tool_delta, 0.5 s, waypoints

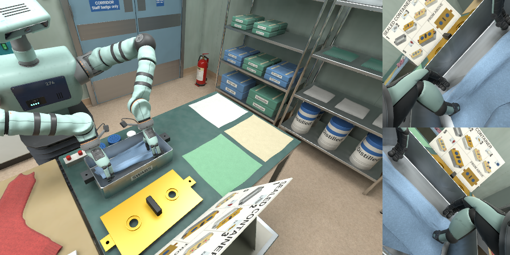R -278 649 474, 0 100 0, 65 0 -76, 41, tips 13 13 104, 18 66 105, 4 66 105. L -129 653 591, -2 100 3, -65 -3 76, 42, tips 13 -12 104, 18 -67 106, 3 -67 105. Base. Camera 1517, 4 65 76, 100 -6 0

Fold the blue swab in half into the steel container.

R500500502500500500492t500505500i500495500m500495500 L500500502500500500492t500495500i500505500m500505500 B500499500
